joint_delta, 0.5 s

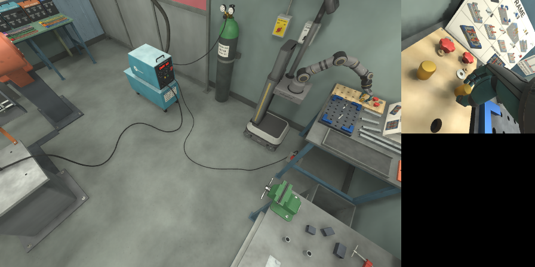R joints -22 37 4 83 -44 38 70, 592 186 228, 0 0 -100, 97 -26 0, 31, tips 12 17 105, 17 60 106, 3 60 105. Torso joints 492. Base. Camera 150 -1578 1325, -36 43 -83, 78 62 -2

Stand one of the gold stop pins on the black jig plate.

R499500499503498497503474t500508500i500494499m500491500 B500500500
